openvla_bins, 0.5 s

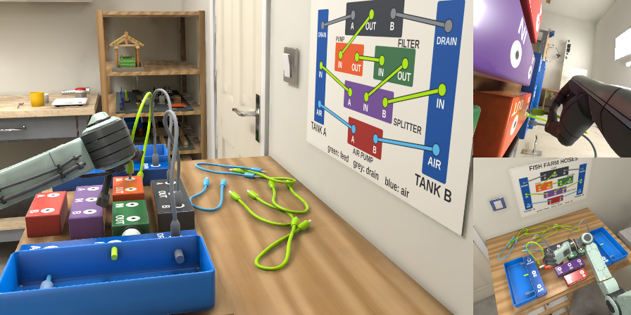R -221 -14 1067, 40 15 91, -83 -36 42, 0, tips 23 48 129, 25 64 133, 8 54 76, -14 52 67. Base. Camera 371, 0 -97 -25

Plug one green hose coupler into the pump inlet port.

128 130 124 124 126 120 0 128 128 128 128 128 128 128 128 128 128 128 128 128 128 128
